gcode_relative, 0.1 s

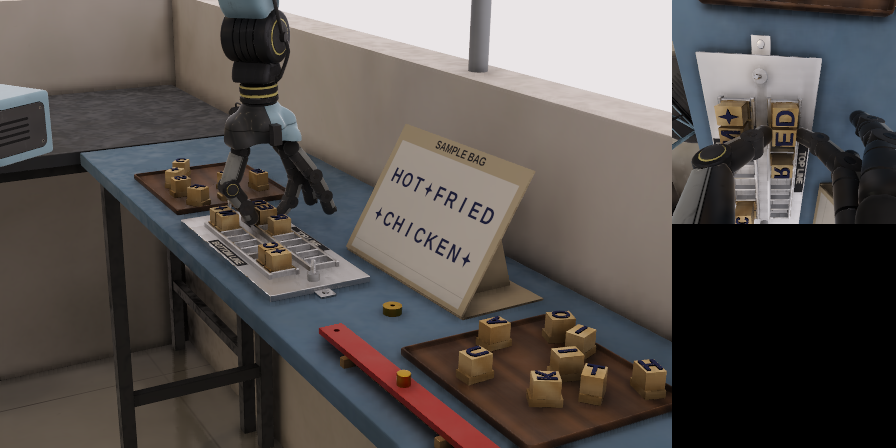R 547 -188 40, 3 -2 -100, 84 -54 4, 27, tips 0 -26 176, 30 94 176, 0 24 178, -30 99 175. Camera -701 -1039 535, 82 47 -33, 50 -87 0

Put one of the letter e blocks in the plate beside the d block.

G91 G1 X0.0 Y0.0 Z0.0 A0.0 B0.0 C0.0 S30.4
M100 (thumb) 0.0 -1.9 0.0
M100 (index) 0.0 2.0 -1.0
M100 (middle) 0.0 2.2 0.4
M100 (ring) 0.0 2.0 -1.5
